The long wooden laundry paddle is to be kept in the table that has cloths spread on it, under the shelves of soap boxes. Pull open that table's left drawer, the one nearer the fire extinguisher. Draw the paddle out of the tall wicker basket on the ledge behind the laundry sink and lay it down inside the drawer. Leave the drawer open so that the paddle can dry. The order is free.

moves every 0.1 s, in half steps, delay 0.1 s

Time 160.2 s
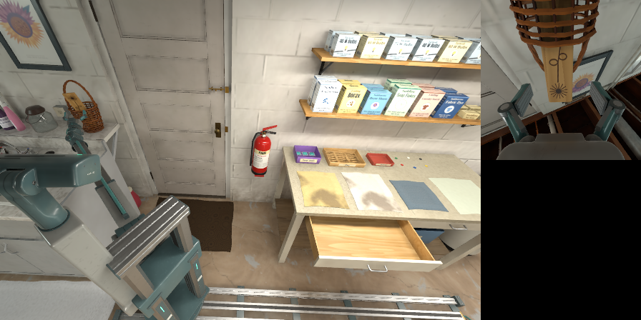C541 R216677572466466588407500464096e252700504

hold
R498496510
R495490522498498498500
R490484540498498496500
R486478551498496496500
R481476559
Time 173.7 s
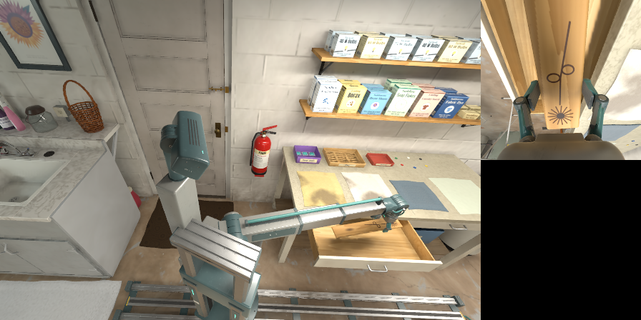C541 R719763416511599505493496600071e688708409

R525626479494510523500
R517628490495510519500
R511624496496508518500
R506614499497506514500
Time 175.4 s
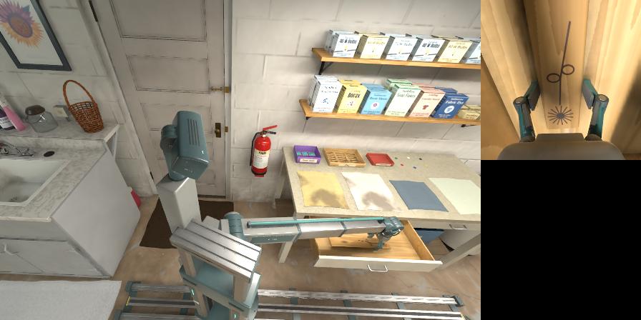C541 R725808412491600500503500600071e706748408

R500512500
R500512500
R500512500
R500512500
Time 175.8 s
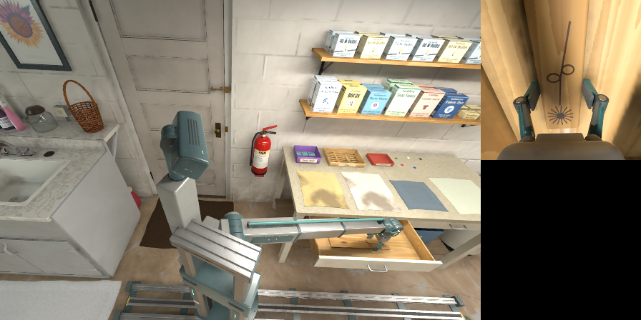C541 R725810412491600500503500600071e706750408

R500500500
hold
hold
hold
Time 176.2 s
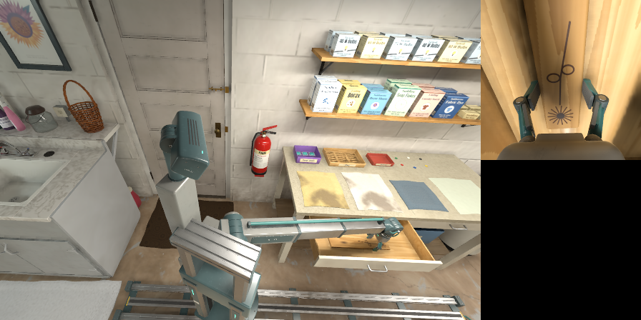C541 R725810412491600500503500600071e706750408

hold
hold
R500500500500500500512
hold
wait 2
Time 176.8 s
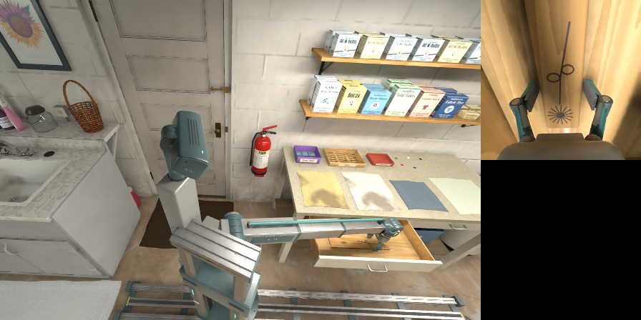C541 R725810412491600500503500600083e706750408

R500496500500500498512
R500490500
R498476500
R498456500500500500500
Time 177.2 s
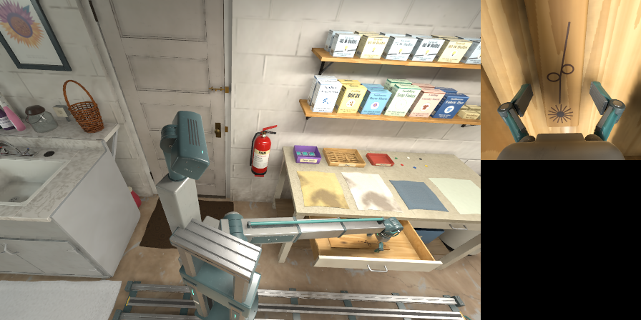C541 R725809412492600500503500600095e705749408

R496436501
R492416500
R485402501
R482392500
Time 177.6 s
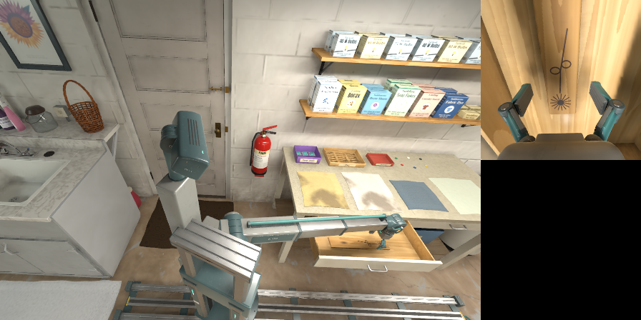C541 R724798412492600500503500600095e705741408

R477388501
R477386501
R477388501
R479398501
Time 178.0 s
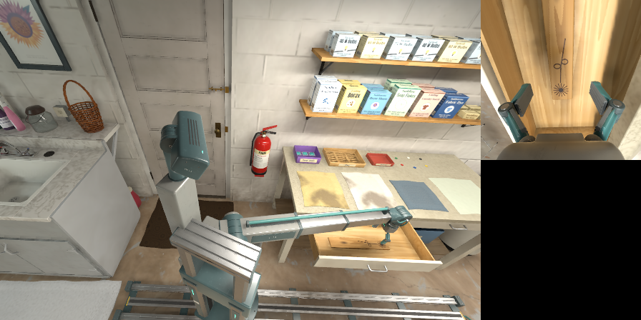C541 R721780412492600500503500600095e701725408

R481414502
R487438501
R492460500
R496480499
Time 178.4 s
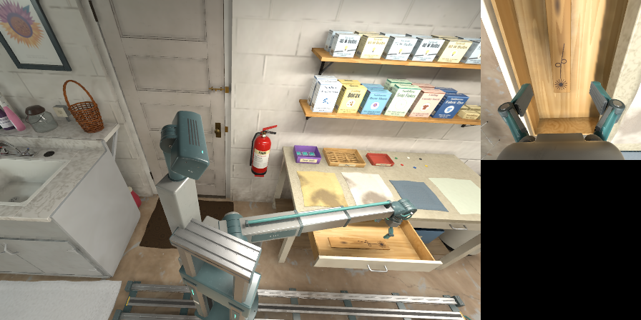C541 R718766412492600500503500600095e698711408

hold
hold
R500500500
hold
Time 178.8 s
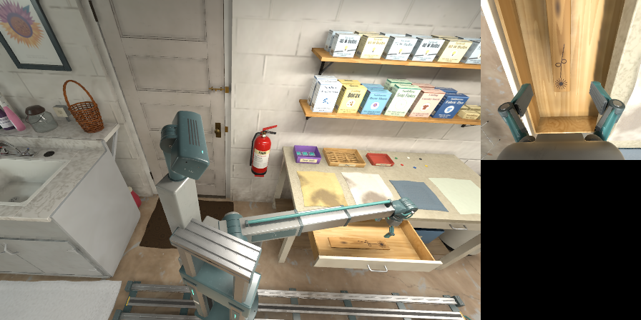C541 R718764412492600500503500600095e698709408

hold
hold
hold
hold
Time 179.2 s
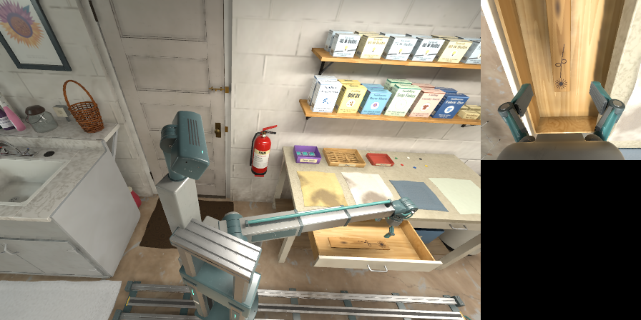C541 R718764412491600500503500600095e698709408

hold
hold
hold
hold
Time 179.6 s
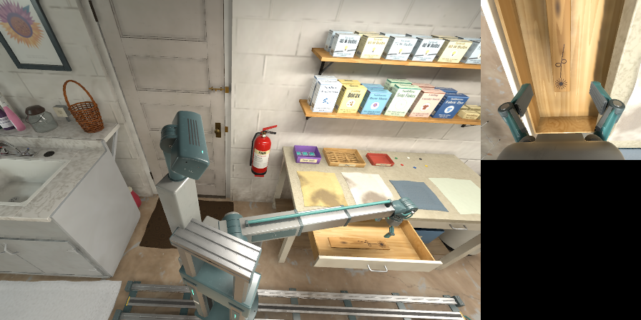C541 R718764412491600500503500600095e698709408

done
